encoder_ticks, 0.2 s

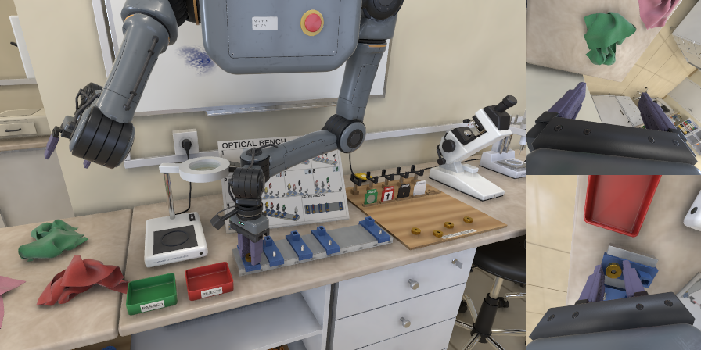R joints 7 -1 -108 86 -53 -82 -145, -84 85 49, 0 1 -100, 81 59 1, 34. L joints -41 17 33 129 14 -88 0, 191 592 257, 0 57 -82, -48 72 50, 94. Torso joints 577. Base. Camera -766 142 562, 91 -13 -39, -14 -99 -2
2124,2035,819,3030,1446,1116,393,34,1578,2240,2426,3516,2204,1044,2050,94,577,0,0,2048

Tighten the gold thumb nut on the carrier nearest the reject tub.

2122,2034,821,3029,1447,1115,394,2,1578,2240,2426,3516,2204,1045,2049,94,577,0,0,2048
